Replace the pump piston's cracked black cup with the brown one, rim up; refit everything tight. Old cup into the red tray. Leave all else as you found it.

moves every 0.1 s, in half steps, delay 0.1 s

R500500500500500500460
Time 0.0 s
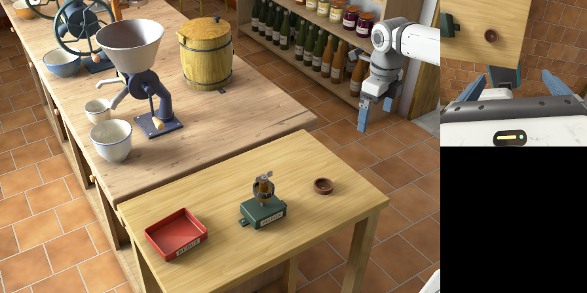C539 R590679490500600500571500571110e625608405

R488502496500506500460
R472504490500516500460
R447510483500526500500
R425514475500534500464
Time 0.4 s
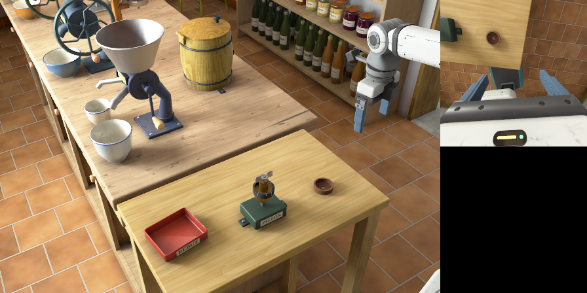C539 R587680489500600500576500565096e624608405

R410516471500538500500
R406516470500540500500
R408516471500540500500
R409518469500540500500
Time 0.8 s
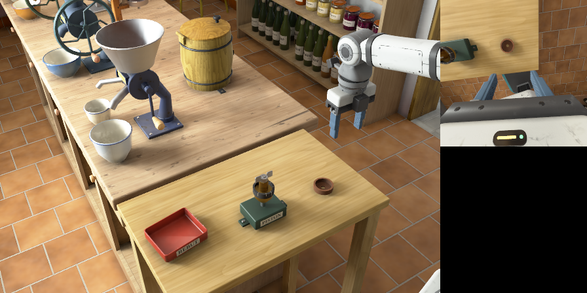C539 R569683483500600500590499543065e620608407

R407518468499540502500
R407516468500542503500
R407516468502542501500
R407516468500540500500
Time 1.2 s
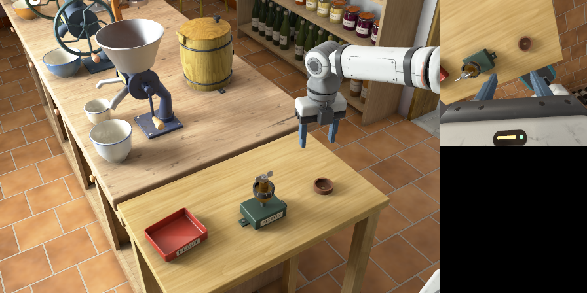C539 R550687477500600500599500515065e614610410

R408516471499540502500
R408518471499540502500
R412518469502540501500
R413516470502540501500
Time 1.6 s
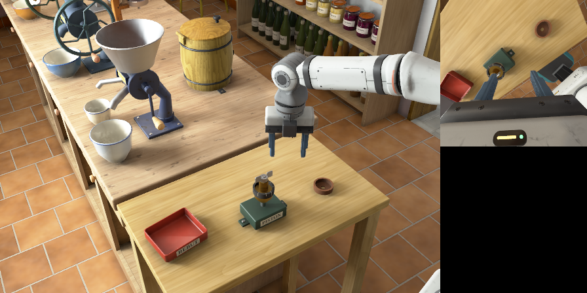C539 R531690470501600500599499487065e604613414

R428512475500536503500
R447510483499530502500
R470506489500520500500
R488502496500510500500
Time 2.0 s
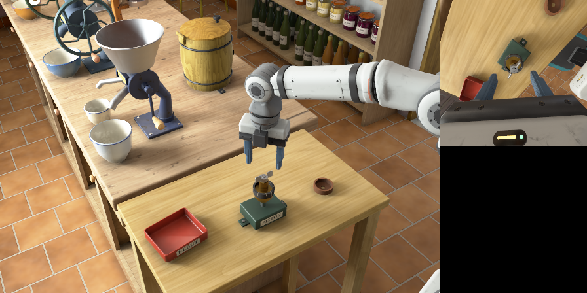C539 R518693466500600500593500464065e595616416

hold
hold
R503502500
R511512499
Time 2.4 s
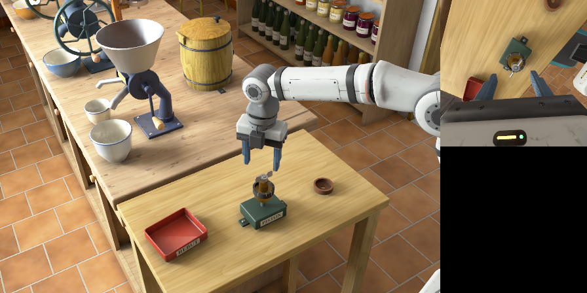C539 R517693465500600500592500462065e594617416

R521522499
R524536499
R521544496
R513540497
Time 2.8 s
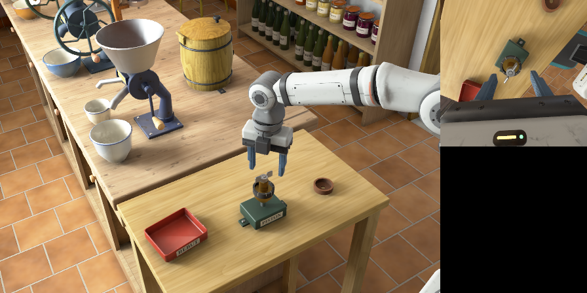C539 R521698465500600500593500462065e595616415

R504528495
R498514477
R498504455500502500500
R512498448
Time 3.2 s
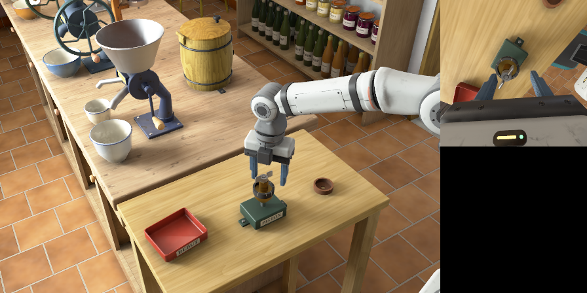C539 R522704462500600500592500462065e596616415

R527498455
R540500479499502502500
R550500499
R548498524498502499500
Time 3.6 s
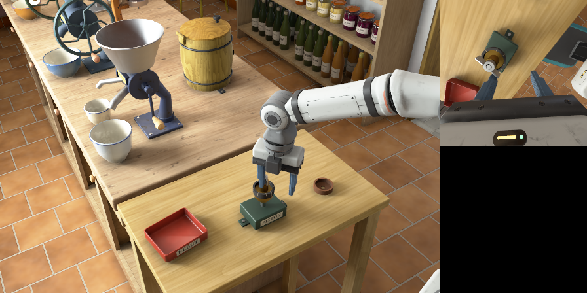C539 R527704455499600500592501460065e601613410

R538498542498502499500
R517500555500504500500
R499500556
R476500545501502498500
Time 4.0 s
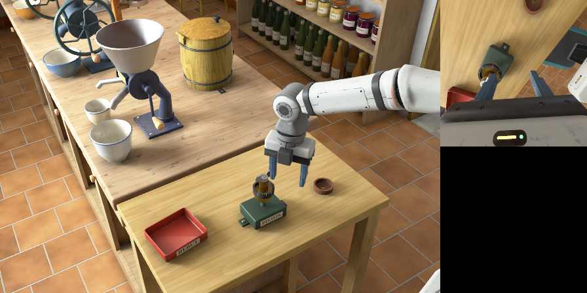C539 R533703464499600500591500459064e604612411

R460500527501502498500
R452500502
R450500482502504501500
R459500459
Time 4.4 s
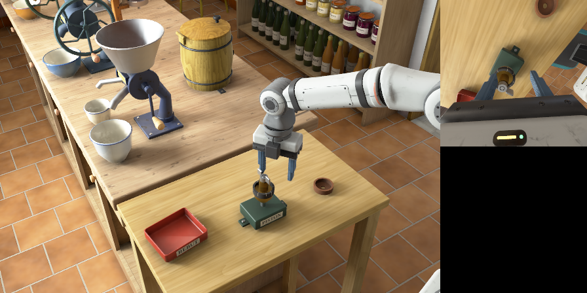C539 R526703468500600500591500458064e598615416

R475500446500502500500
R498500442500502500500
R518500450
R538498469500502500500
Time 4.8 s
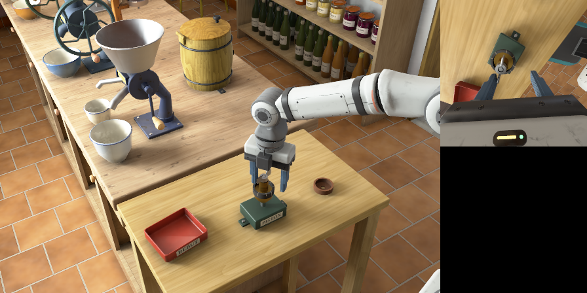C539 R522704457500600501590500456065e597615413

R547498490498502499500
R550500512
R545500534500502500500
R528500551500504500500
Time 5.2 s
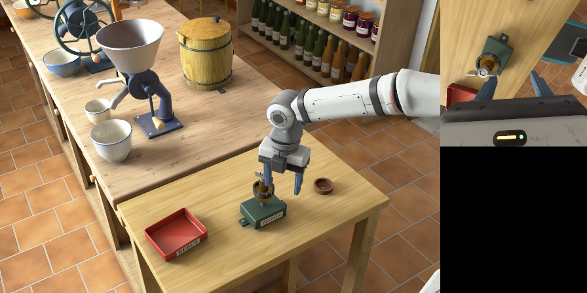C539 R531704457500600500589500455065e603612409

R509498556
R485500550
R467500535500502500500
R454500512
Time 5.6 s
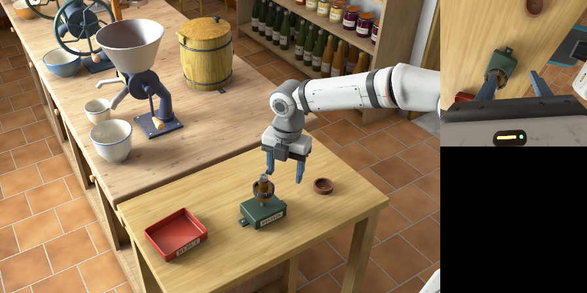C539 R531703467500600500589500454064e602613413

R449500492500504500500
R456500469
R467500452
R486500445502502501500
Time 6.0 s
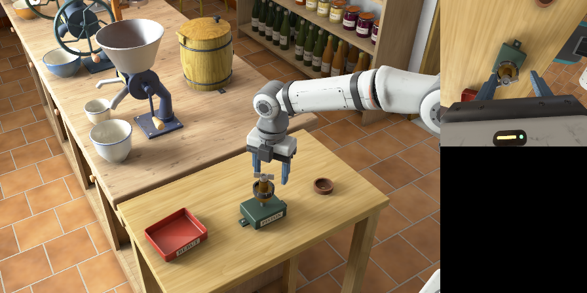C539 R522703464500600500588499452064e596616416

R506500445
R529498459500502500500
R545498477499502502500
R552500503
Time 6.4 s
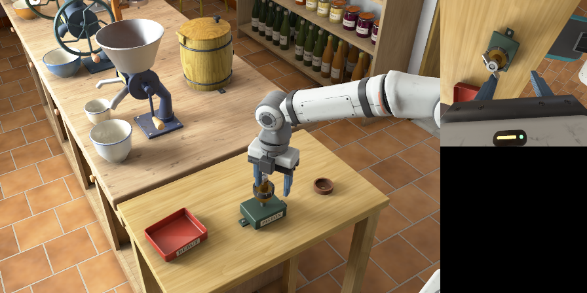C539 R524703455500600501587500451065e599613411

R549500525498502499500
R536500545498504499500
R518500554
R498500553
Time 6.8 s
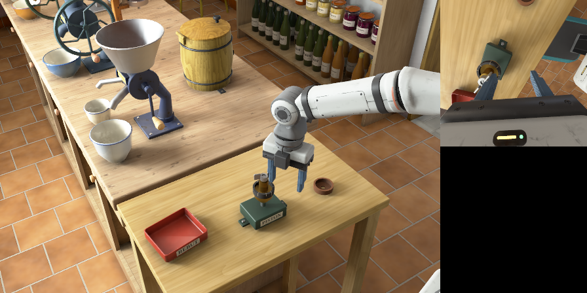C539 R533703460500600500586500449065e604612410

R476500545501502498500
R458500523501504498500
R449500502
R451500478
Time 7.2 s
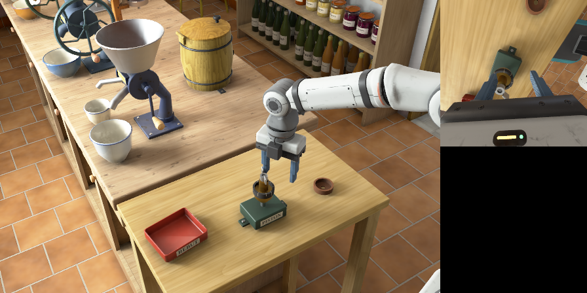C539 R528703467500600500585500447064e599614415

R459500459500502500500
R476500447
R497500443500502500500
R521498452500502500500
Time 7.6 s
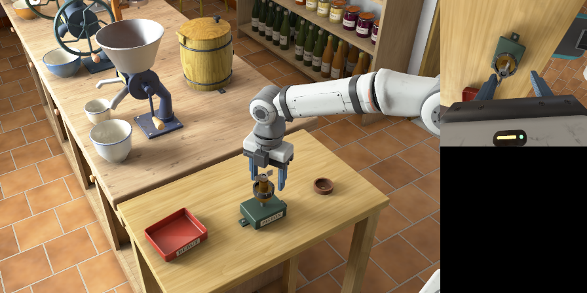C539 R521704459501600500584500446065e595615414

R538498469499504502500
R548498492
R551500513500502500500
R543500535
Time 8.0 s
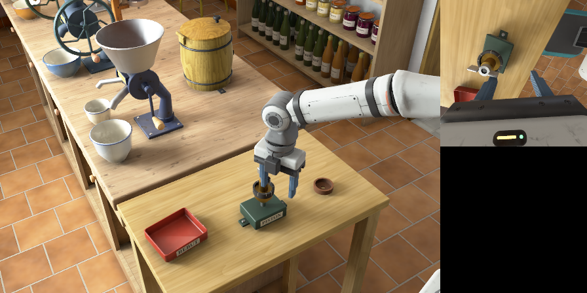C539 R528703455500600500583500445065e602612409

R529500550500502500500
R507500555
R485500550500504500500
R464500538
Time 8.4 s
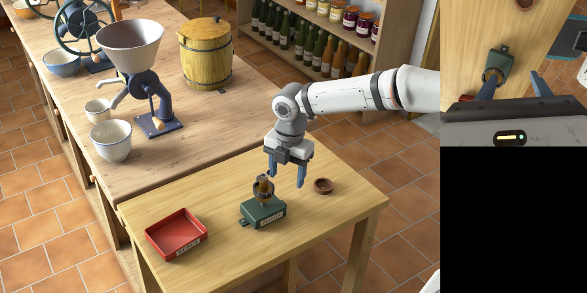C539 R532703464499600500583500444064e603612412

R451500525
R442500504
R440500485
R460500483
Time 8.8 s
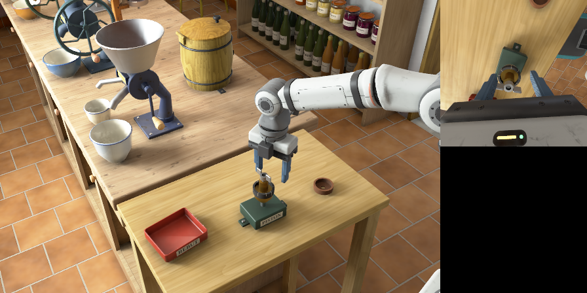C539 R522703467500600500582500443064e596616417

hold
R500498500500500500500
hold
hold
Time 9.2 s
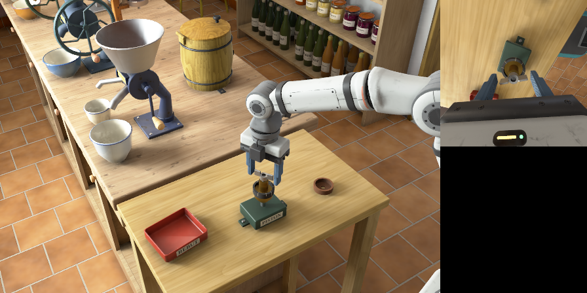C539 R519703466500600500582500443065e593617417

R500500500500488500500
R500500500500480500482
R498500499500484500500
hold
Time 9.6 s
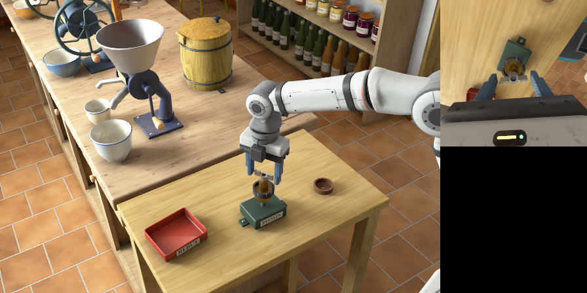C539 R519703466500600500587500450065e593617417

R501500498500498500500
hold
hold
R500500500500494500500
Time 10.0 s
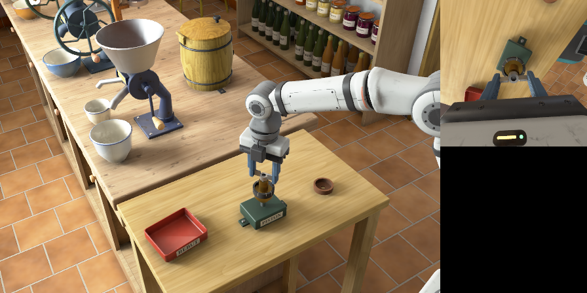C539 R519703465500600500588500452051e593617417

R500500500500460500494
R500500500500422500500
R500498500500400500500
R500498500500396500500
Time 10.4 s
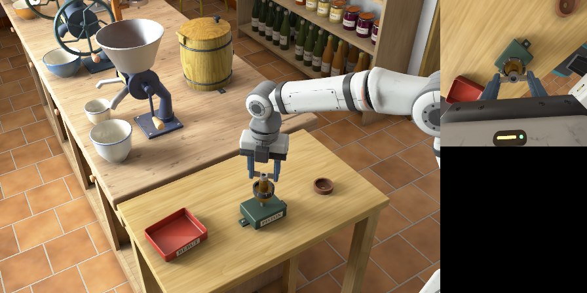C539 R519703465500600500599500485051e593617417

R500498500500394500500
R500498500500394500500
R500498500498394499500
R500496500498402499500
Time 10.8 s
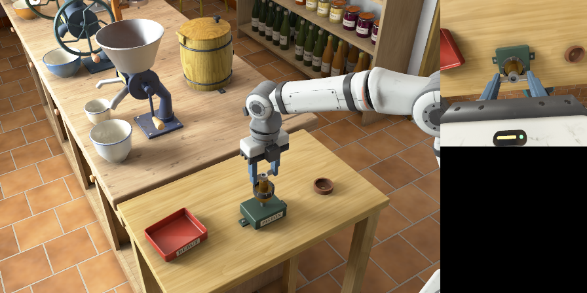C539 R519703465500600500583500556051e593617417

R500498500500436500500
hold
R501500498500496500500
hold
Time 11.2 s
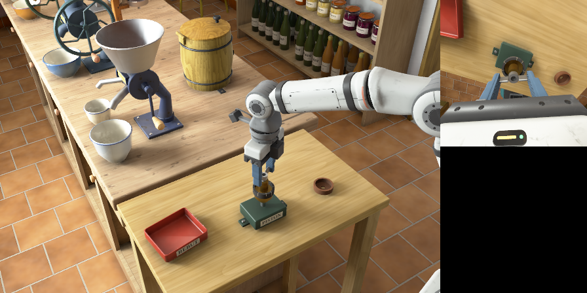C539 R519703465500600500557500582051e593617417

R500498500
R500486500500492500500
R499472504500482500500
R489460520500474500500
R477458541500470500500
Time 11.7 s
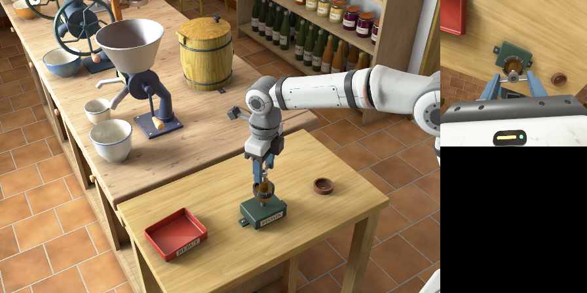C539 R519699466500600500550500587051e594617416

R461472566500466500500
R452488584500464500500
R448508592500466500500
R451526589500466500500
